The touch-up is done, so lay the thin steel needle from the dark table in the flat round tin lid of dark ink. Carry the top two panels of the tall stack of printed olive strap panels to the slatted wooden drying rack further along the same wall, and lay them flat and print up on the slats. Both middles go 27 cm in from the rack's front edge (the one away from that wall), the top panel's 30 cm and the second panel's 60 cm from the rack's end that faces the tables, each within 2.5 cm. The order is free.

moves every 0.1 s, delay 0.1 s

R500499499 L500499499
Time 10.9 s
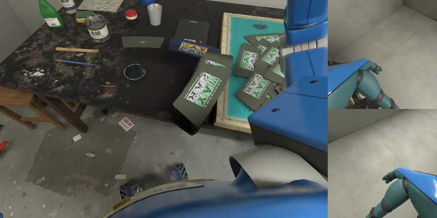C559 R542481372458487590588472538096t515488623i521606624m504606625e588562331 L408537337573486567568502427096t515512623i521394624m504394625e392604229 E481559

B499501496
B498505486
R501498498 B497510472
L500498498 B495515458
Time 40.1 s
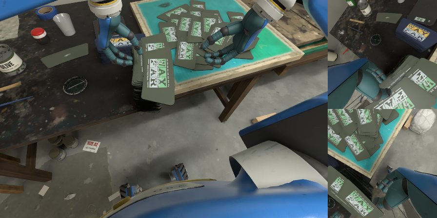C559 R532570340410542489542591505027t515526625i521568625m504568625e621565298 L479576342562578507578437507027t515474624i521432626m504431625e406531292 E481559

L488505458503498475500
L489505458502499475500
L490506459502499475500
L492509461503498476500
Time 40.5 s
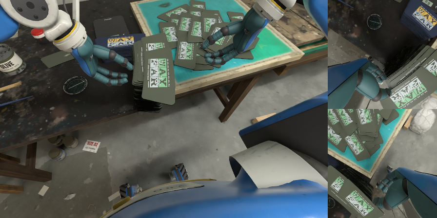C559 R532570340410542490542591505027t515526625i521568625m504568625e621565298 L476577325586550512550413506027t515474624i521432626m504432625e385542274 E481559

L499514472502499480500
L505519484501500485500
L509519494501500490500
L509517499501499493500
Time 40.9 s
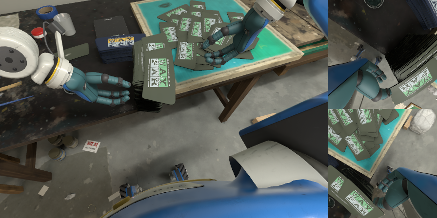C559 R533570340410542490542591505027t515526625i521568625m504568625e622565298 L477583315596525515525403503027t515474624i521432626m504432625e375554257 E481559

L506509500
hold
hold
L500499499
L501499500
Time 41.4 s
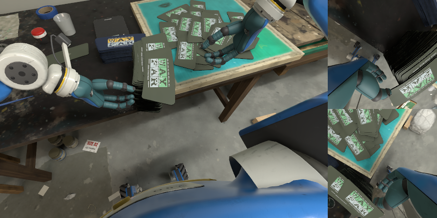C559 R533570340410542490542591505027t515526625i521568625m504568625e621565298 L479586315597521515521402503027t515474624i521432626m504432625e375559255 E481559

L509499501500502500500
L517499503500503500500
L520499503500503500500
L518499502
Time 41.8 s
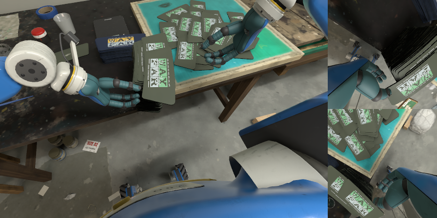C559 R533570340410542490542591505027t515526625i521568625m504568625e622565298 L484586317597521513521402502027t515474624i521432626m504432625e377560259 E481559

L516498501
L514499501
L513499500
L511498500
